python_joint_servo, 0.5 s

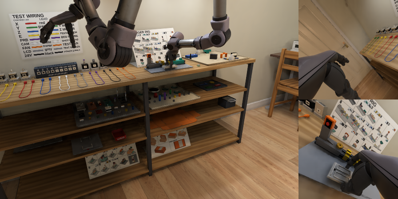R joints -6 16 91 -9 -56 46, 435 -433 885, 0 0 -100, 81 -59 0, 26, tips 14 19 124, 23 73 125, 5 45 63, -12 43 56, -28 41 51. L joints 10 16 130 155 106 -143, 472 334 1141, 12 23 -97, -62 -74 -25, 96, tips 15 12 123, 26 -105 124, 5 -106 125, -16 -106 122, -40 -102 103. Torso joints 701. Base. Camera -396 752 1236, 61 -69 -39, -76 -65 -5
right.servo_j([-0.107, 0.285, 1.583, -0.158, -0.978, 0.795])
right.gripper.move(0.026)
right.move_thumb(0.014, 0.019, 0.124)
right.move_index(0.023, 0.073, 0.125)
right.move_middle(0.005, 0.045, 0.063)
right.move_ring(-0.012, 0.043, 0.056)
right.move_little(-0.028, 0.041, 0.051)
left.servo_j([0.178, 0.287, 2.272, 2.706, 1.851, -2.504])
left.gripper.move(0.096)
left.move_thumb(0.015, 0.012, 0.123)
left.move_index(0.026, -0.105, 0.124)
left.move_middle(0.005, -0.106, 0.125)
left.move_ring(-0.016, -0.106, 0.122)
left.move_little(-0.040, -0.102, 0.103)
torso.move(0.701)
base.move(0.000, 0.000, 0.000)

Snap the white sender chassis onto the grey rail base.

right.servo_j([-0.101, 0.260, 1.554, -0.219, -0.959, 0.812])
right.gripper.move(0.011)
right.move_thumb(0.017, 0.036, 0.121)
right.move_index(0.022, 0.056, 0.121)
